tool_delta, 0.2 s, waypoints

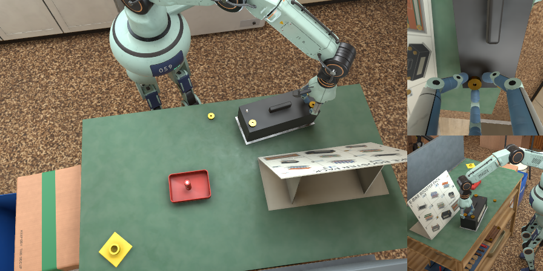R 351 979 531, 1 100 0, 24 0 97, 31, tips 0 -23 147, 20 12 147, -20 12 146. Base. Camera 1097, -3 92 39, 100 3 0

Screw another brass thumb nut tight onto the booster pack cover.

R500500499500500442499t500502500i498499500m502499500 B500500500
